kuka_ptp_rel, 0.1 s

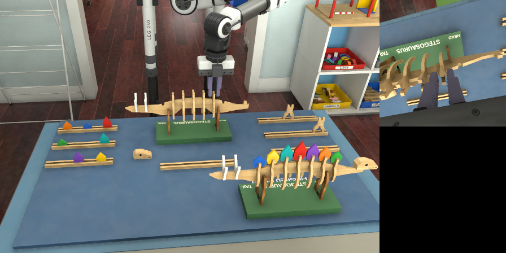R joints -73 101 92 127 82 82 127, 617 64 181, 0 0 -100, -1 100 0, 15. Torso joints 661. Base. Camera 1569 -99 739, -81 7 -59, 8 100 1

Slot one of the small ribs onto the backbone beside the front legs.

PTP_REL {A1 -1.12, A2 0.41, A3 -0.58, A4 -0.23, A5 -0.73, A6 0.24, A7 -1.17}
